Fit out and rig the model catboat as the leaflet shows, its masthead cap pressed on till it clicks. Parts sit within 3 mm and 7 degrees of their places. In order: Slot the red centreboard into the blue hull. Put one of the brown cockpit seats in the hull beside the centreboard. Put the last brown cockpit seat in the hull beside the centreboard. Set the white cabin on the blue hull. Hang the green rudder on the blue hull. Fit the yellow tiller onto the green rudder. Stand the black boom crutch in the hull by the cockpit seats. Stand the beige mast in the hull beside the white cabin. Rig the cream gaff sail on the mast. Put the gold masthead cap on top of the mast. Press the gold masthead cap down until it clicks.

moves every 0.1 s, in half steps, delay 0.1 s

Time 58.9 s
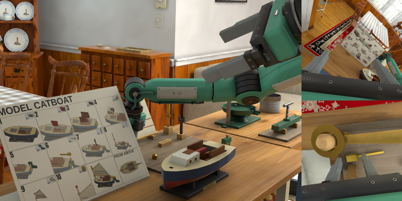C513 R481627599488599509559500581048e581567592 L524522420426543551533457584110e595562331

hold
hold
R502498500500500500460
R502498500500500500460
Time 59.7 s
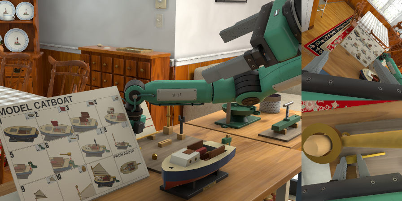C513 R481628599488599509559500581025e581567592 L524522420426543551533457584110e595562331

hold
hold
hold
R504498502
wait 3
R502476500
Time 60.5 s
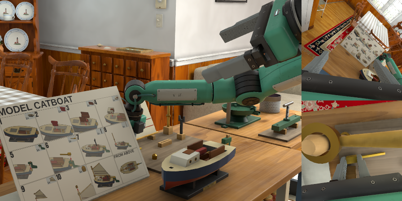C513 R481628599488599509559500581025e581567592 L524522420426543551533457584110e595562331

R502452502
R504426506
R509412509500498500500e501478518
R515404513500488500500e506476524
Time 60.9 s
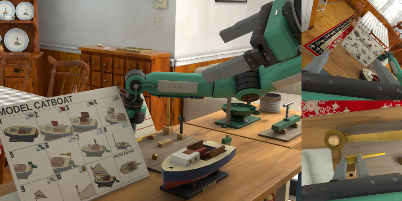C513 R481618600487599509559500581025e581565595 L524522420426543551533457584110e595562331

R519410517500478500500
R519422519500470500500
R521438516500464500500
R525450514502460500500
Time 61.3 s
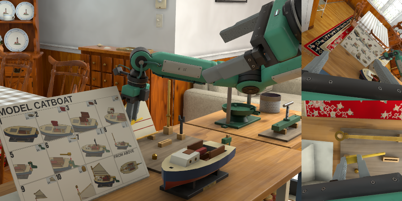C513 R485599604485599507541500591025e585559603 L525522420426543551533457584110e595562331

R527454514502460500500
R529458514500462498500
R531460514500462500500
R535466511500460500500
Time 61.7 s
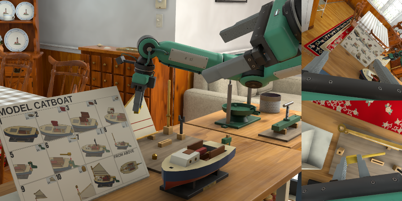C513 R489591606484599504517499599025e589556608 L525522420426543551533457584110e595562331

R537470509500460500500
R539472507500460500500
R538476505500462500500
R540480503500462498500
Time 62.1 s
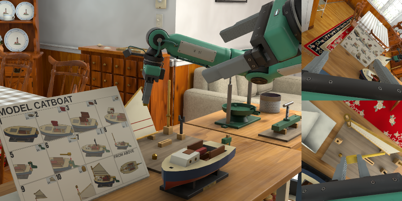C513 R497585608483599499487499599025e595554615 L525522420426543551533457584110e595562331

R542482503500460498500e527500518
R542484501500460500500
R542486499500462500500
R544488497502462500500
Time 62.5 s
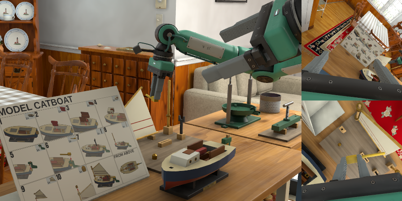C513 R505582608485599495460499592025e602553619 L524522420426543551533457584110e595562331

R544490495502460500500
R544492493500460500500
R542494493500462500500
R541496491500462500500
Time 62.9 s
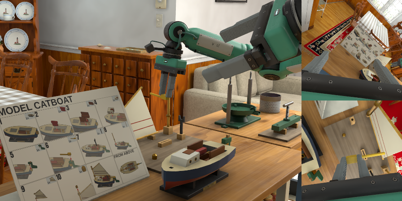C513 R515580607487599491433498574025e611552625 L525522420426543551533457584110e595562331

R543496489500460500500
R543498489500460500500
R541500489500462500500
R541500487500462500500
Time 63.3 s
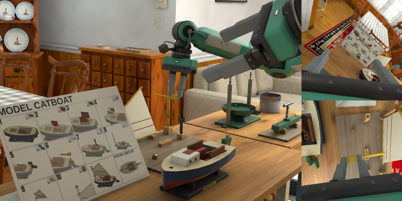C513 R522580605489599488416497555025e616551627 L525522420426543551533457584110e595562331

R541502485500460500500
R541502485500460500500
R541502485500462500500
R541504485500462500500
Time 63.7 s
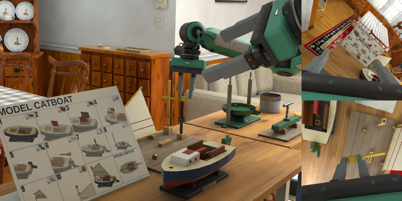C513 R531580602493599485403497526025e623549630 L525522420426543551533457584110e595561331

R541506483500462500500
R541506483500460498500
R543508481500460498500
R543508481500462500500
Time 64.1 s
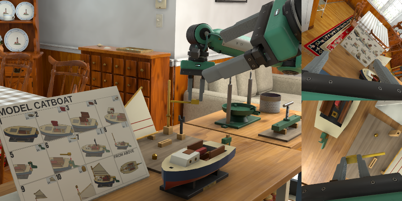C513 R540582598498599484400497497025e628548632 L525522420426543551533457584110e595561331

R541510479500462500500
R541512479500460500500
R543514479500460500500
R542516477498462500500
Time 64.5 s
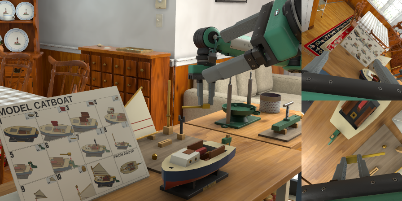C513 R547584594501599484404497472025e632547633 L525522420426543551533457584110e595561331

R542520477500462500500
R540522477500462500500
R538526477500460500500
R538536477500460500500
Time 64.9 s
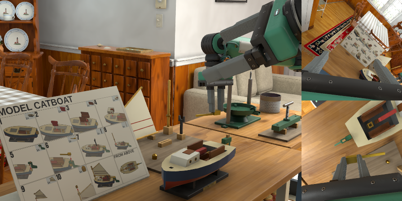C513 R556590589506599485418497443025e638547634 L525522420426543551533457584110e595561331

R535542479500462500500
R525544484498468500500
R513540491498476500500
R506526496500486500500
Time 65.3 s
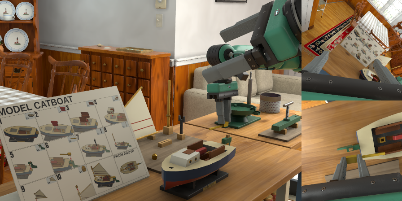C513 R561599586510599486433496425025e640548634 L525522420426543551533457584110e595561331

hold
hold
hold
R511502489
